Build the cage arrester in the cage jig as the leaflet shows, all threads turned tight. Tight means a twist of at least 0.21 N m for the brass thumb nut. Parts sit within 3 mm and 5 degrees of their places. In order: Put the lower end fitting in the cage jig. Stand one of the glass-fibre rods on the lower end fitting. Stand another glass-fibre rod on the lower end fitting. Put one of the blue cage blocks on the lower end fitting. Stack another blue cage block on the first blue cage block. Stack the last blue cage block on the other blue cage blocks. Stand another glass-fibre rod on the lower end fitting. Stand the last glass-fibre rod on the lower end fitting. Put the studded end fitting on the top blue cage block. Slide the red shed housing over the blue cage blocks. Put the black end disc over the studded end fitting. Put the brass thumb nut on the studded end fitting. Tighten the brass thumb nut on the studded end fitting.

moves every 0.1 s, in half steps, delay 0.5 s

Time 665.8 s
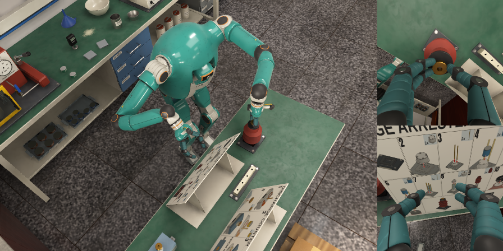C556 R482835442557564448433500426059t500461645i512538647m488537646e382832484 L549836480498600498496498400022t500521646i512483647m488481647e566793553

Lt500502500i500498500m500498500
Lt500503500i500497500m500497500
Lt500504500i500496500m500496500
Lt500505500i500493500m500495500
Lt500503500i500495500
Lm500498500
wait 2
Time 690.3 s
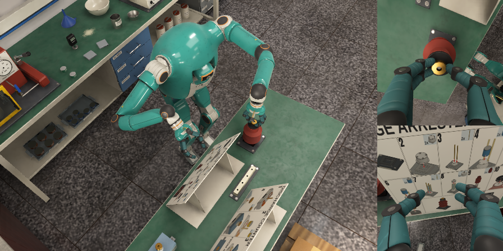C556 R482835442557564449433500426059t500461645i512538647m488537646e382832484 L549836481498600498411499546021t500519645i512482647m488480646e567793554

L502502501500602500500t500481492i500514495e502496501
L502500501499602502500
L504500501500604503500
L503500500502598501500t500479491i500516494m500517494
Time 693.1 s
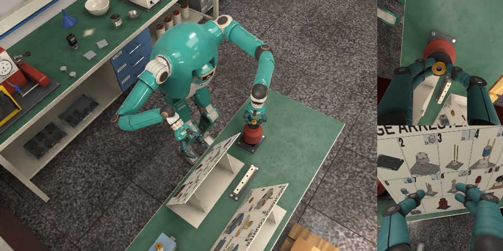C556 R481835442557564448433500426059t500461645i512538647m488537646e382832484 L550837481498600498592501462020t500519645i512482646m488480646e567793554

L500500500500512500500
L500500500500510500500
L500500500500512500500
L500500500500512500500
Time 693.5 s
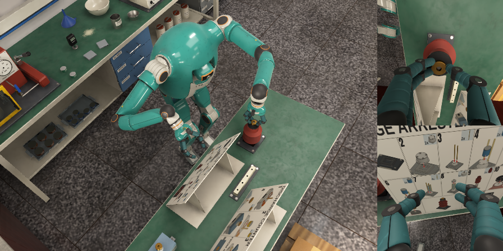C556 R481835442557564448433500426059t500461645i512538647m488537646e382832484 L550837481498600498581501441020t500519645i512483646m488480646e567794554

L500500500500512500500
L500500500500512500500
L500500500500512500500
L500500500500512500500
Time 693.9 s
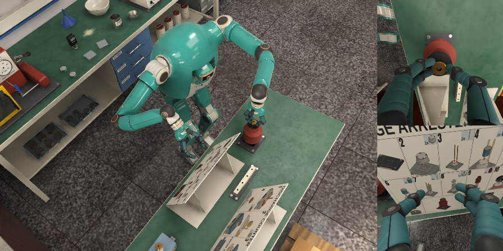C556 R482835442557564449433500426059t500461645i512538647m488537646e382832484 L550837481498600498575500434020t500519645i512483646m488480646e567793554

L502500501500512500500
L502500501500512500500
L500500500500512500500
L500500500500498500500
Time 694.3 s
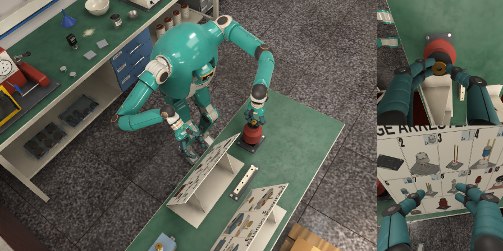C556 R481835442557564448433500426059t500461645i512538647m488537646e382832484 L550837481498600498570500428020t500519645i512483646m488481646e567793554

hold
hold
hold
hold
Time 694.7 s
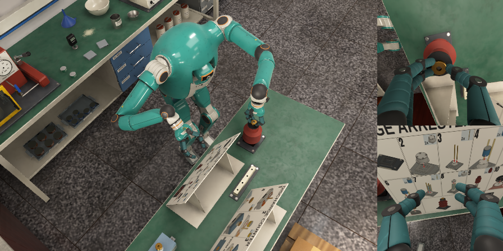C556 R481835442557564448433500426059t500461645i512538647m488537646e382832484 L550837481498600498563500423020t500519645i512483646m488481646e567793554

Lt500486494i500512495m500512496
Lt500496499i500504499m500504499
Lt500501500i500499500m500499500
Lt500502500i500498500m500497500
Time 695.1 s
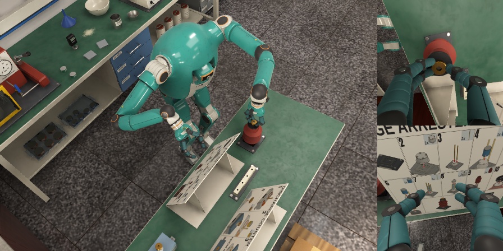C556 R481835442557564449433500426059t500461645i512538647m488537646e382832484 L550837481498600498564500424020t500519645i512483646m488481646e567793554

Lt500503500i500496500m500496500
Lt500504500i500495500m500496500
Lt500506500i500494500m500495500
Lt500504500m500497500
Lm500499500
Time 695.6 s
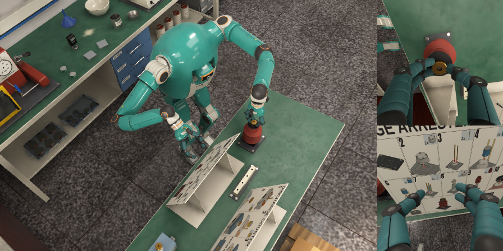C556 R481835442557564448433500426059t500461645i512538647m488537646e382832484 L550837481498600498564500423023t500521646i512481647m488480646e567793554

hold
Lt500494500i500505500m500505500
hold
Lt500494500i500505500m500505500
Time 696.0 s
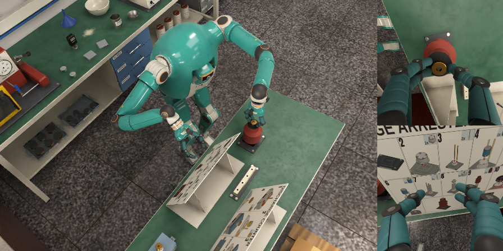C556 R482835442557564448433500426059t500461645i512538647m488537646e382832484 L550837481498600498564500423033t500526646i512476647m488475647e567793554

Lt500494500i500505500m500505500
Lt500497500i500505500m500501500
Lt500499500i500505500
Lt500497499i500501500m500502500
Lt500493498i500503499m500505499
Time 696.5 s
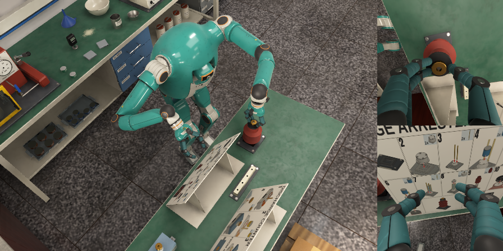C556 R482835442557564448433500426059t500461645i512538647m488537646e382832484 L550837481498600498564500423031t500524646i512476647m488476647e567793554

Lt500491497i500504498m500507498
hold
Li500505498
hold
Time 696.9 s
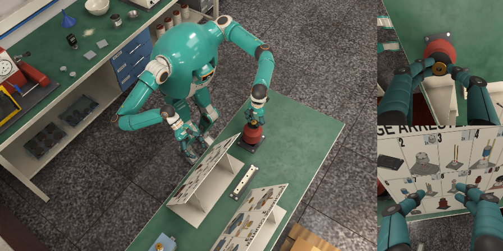C556 R481835442557564448433500426059t500461645i512538647m488537646e382832484 L550837481498600498564500423024t500521646i512482647m488478647e567793554

hold
L500500500500486500500
L499500502500470500500
L499500502500464500500
L500500500500468500500
L500500500500480500500
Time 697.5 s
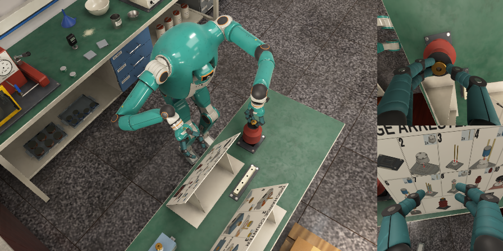C556 R482835442557564448433500426059t500461645i512538647m488537646e382832484 L550837481498600498564500423022t500519646i512482647m488479647e567793554

hold
hold
Lt500491497i500506499m500508498
Lt500486495i500509497m500512496
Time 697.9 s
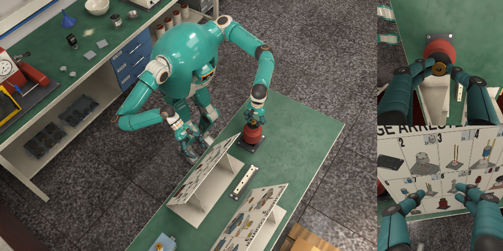C556 R482835442557564448433500426059t500461645i512538647m488537646e382832484 L550837481498600498574501433022t500519646i512482646m488479647e567793554

Lt500483493i500511496m500514495
L500500500500502500500
L500500500500514500500
L501500498500526500500
L501500498500530500500
L500498500500530500500
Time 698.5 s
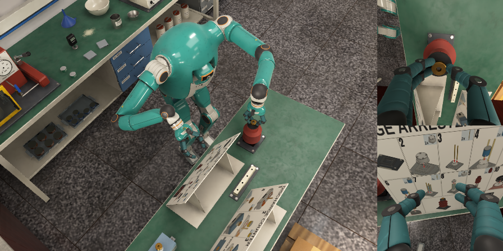C556 R482835442557564448433500426059t500461645i512538647m488537646e382832484 L550837481497600498582501442022t500519646i512482647m488479647e567793554

L500500500500526500500
L500500500500522500500
L498500499500520500500
L498500499500520500500
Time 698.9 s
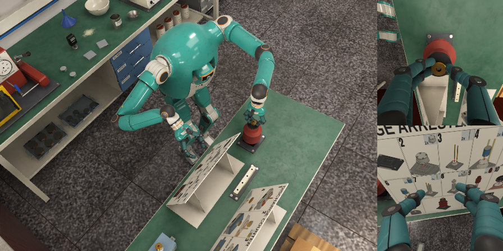C556 R482835442557564448433500426059t500461645i512538647m488537646e382832484 L550837481498600498577501437020t500518646i512483646m488479647e567794554

L500498500500518500500
L500498500500518500500t500482493i500512496m500515495
L500500500500518500500t500480491i500514495m500517494
L500500500500518500500t500478490i500516494m500519493
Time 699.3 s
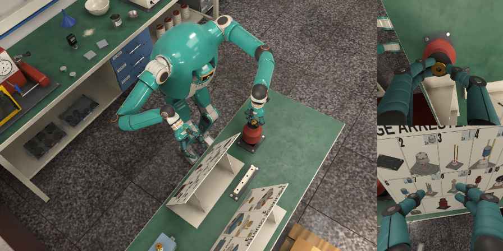C556 R482835442557564448433500426059t500461645i512538647m488537646e382832484 L550837481498600498561500421020t500518646i512483646m488479647e567794554

L500500500500518500500
L500498500500520500500
L500498500500520500500i500515494e500492503
L500498500500518500500
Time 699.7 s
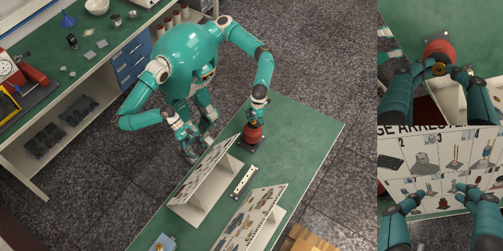C556 R482835442557564449433500426059t500461645i512538647m488537646e382832484 L550837481498600498549500413020t500518646i512483646m488479647e566794553

L500498500499514502500
L500500500499510502500
L500500500500508500500
L500498500500508500500
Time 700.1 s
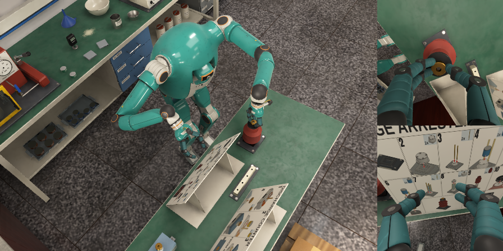C556 R482835442557564448433500426059t500461645i512538647m488537646e382832484 L550837480498600499537499407020t500518645i512483646m488480646e566794553

L500500500500500500500
hold
hold
hold
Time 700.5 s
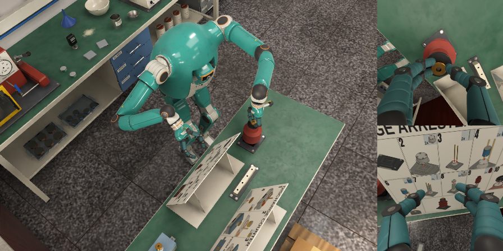C556 R482835442557564448433500426059t500461645i512538647m488537646e382832484 L550837480498600498527499404019t500518645i512483646m488480646e567793554

hold
Lt500481492i500514495m500516494
Lt500491497i500506498m500508498
Lt500501500i500499500m500499500
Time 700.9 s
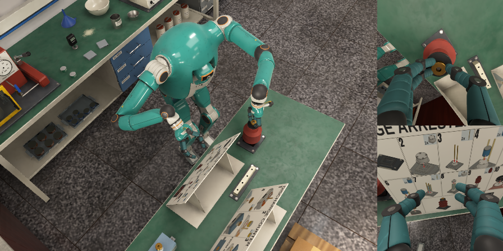C556 R481835442557564448433500426059t500461645i512538647m488537646e382832484 L550837480498600498527499404019t500518645i512483646m488480646e566793553

Lt500502500i500498500m500498500
Lt500503500i500497500m500497500
Lt500503500i500497500m500496500
Lt500506500i500494500m500494500
Lm500496500
Lm500499500
Lm500502500
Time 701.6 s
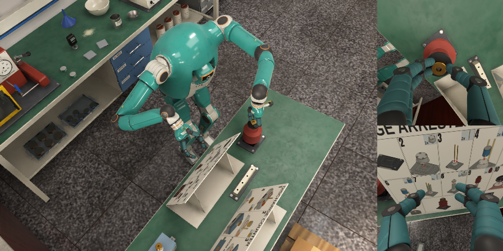C556 R481835442557564448433500426059t500461645i512538647m488537646e382832484 L550837480498600498527499404023t500520646i512481646m488478647e566793553

Lt500497500i500501500
Lt500494500i500505500m500505500
Lm500505500
Lt500494500i500505500m500505500
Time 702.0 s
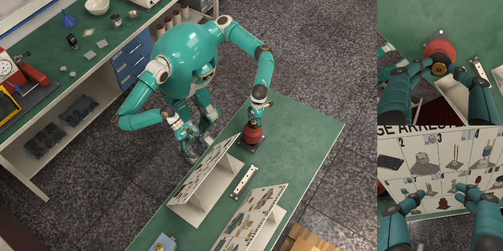C556 R481835442557564448433500426059t500461645i512538647m488537646e382832484 L550837480498600498526499404033t500525646i512477646m488473647e566793553

Lt500494500i500505500m500505500
Lt500499499i500505500m500501499
Lt500500499i500505500m500500499
Lt500496499i500501500m500503499
Lt500492498i500502499m500506499
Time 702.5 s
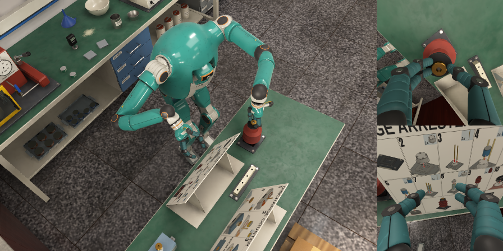C556 R481835442557564448433500426059t500461645i512538647m488537646e382832484 L550837480498600498526499404026t500521646i512479646m488477647e566793553

Lt500490498i500502499m500507499
Li500504498
hold
Lm500507498
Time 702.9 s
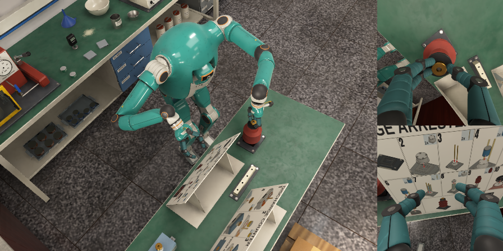C556 R482835442557564448433500426059t500461645i512538647m488537646e382832484 L550837480498600498526499404024t500521646i512483647m488478647e566793553

hold
hold
L500500500500486500500
L500500500500470500500
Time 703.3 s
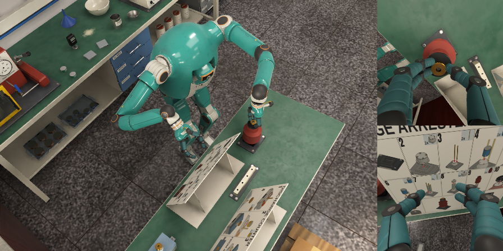C556 R482835442557564448433500426059t500461645i512538647m488537646e382832484 L550837480498600498526499404021t500519646i512482646m488478647e566793553

L500500500500464500500
L500500500500468500500
L502500501500480500500
hold
L500500500
hold
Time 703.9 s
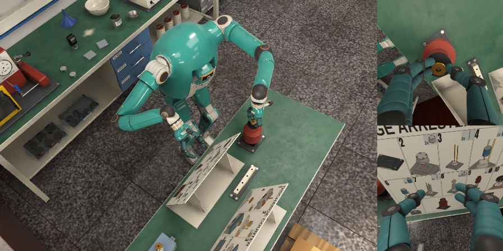C556 R482835442557564448433500426059t500461645i512538647m488537646e382832484 L550837480497600498537499407021t500518646i512482646m488478647e566793553

Lt500494498i500503499m500506499
Lt500498500i500501500m500502500
Lt500501500i500499500m500499500
Lt500502500i500498500m500498500
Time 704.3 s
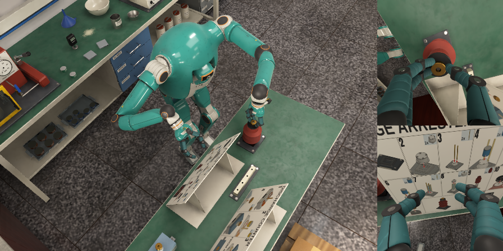C556 R481835442557564448433500426059t500461645i512538647m488537646e382832484 L550837480497600498551500414021t500518646i512482646m488478647e567794554

Lt500503500i500496500m500497500
Lt500504500i500495500m500496500
Lt500512499i500489500m500490499
Lt500510499i500491500m500494499
Lm500497499
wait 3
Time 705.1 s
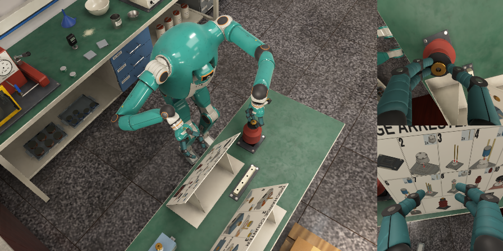C556 R482835442557564449433500426059t500461645i512538647m488537646e382832484 L550837480497600498550500414030t500523646i512478647m488474647e567794554

L500476500
L502452504500498500500t500504500i500495500m500496500
L519448521500492500500t500513500i500487500m500487500
L540458543501482498500t500517500i500483500m500483500
L558472563500474500500e568478560
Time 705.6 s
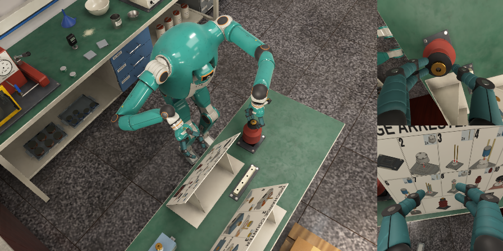C556 R482835442557564448433500426059t500461645i512538647m488537646e382832484 L550837480497600498550500414045t500532645i512470647m488469646e567794554

L566484573500470500500m500492500e575474578
L568488577500468500500e569484579
L565490578500468500500
L559492569500472500500
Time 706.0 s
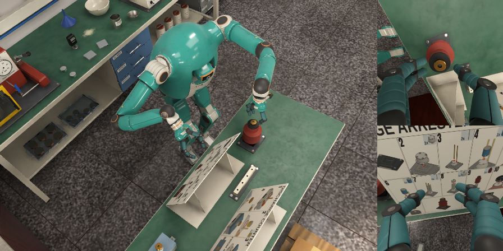C556 R481835442557564449433500426059t500461645i512538647m488537646e382832484 L552828483498600498554499416058t500538646i512463647m488463646e568790555

L554490563500474500500
L546492552503478500500
L539494545503482500500
L532496535500486500500
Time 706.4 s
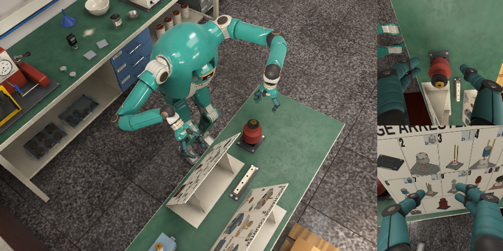C556 R482835442557564449433500426059t500461645i512538647m488537646e382832484 L567824499498600497572499430079t500549645i512453647m488452647e583786570

L523496526500490500500
L514498515500494500500
L504500505
hold
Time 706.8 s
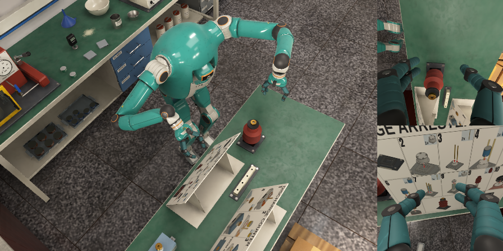C556 R482835442557564449433500426059t500461645i512538647m488537646e382832484 L578822512499600497583499445079t500549645i512452647m488452647e592786584

hold
hold
hold
hold
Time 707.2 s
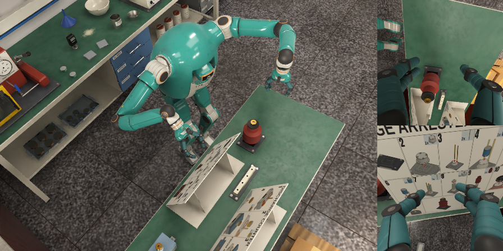C556 R482835442557564449433500426059t500461645i512538647m488537646e382832484 L582822517499600496587499450079t500549645i512452647m488452647e595786590

hold
hold
hold
hold
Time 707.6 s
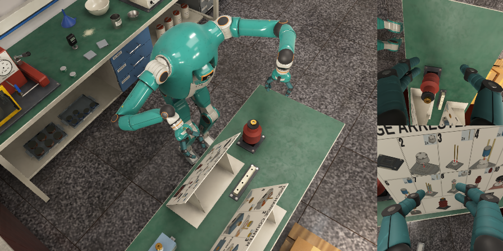C556 R482835442557564448433500426059t500461645i512538647m488537646e382832484 L582822517499600496587499450079t500549645i512452647m488452647e595786590

hold
hold
hold
hold
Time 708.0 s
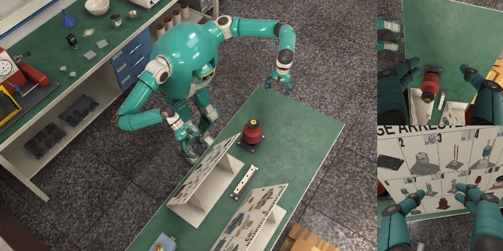C556 R482835442557564448433500426059t500461645i512538647m488537646e382832484 L582822517499600496587499450079t500549645i512452647m488452647e595786590

done
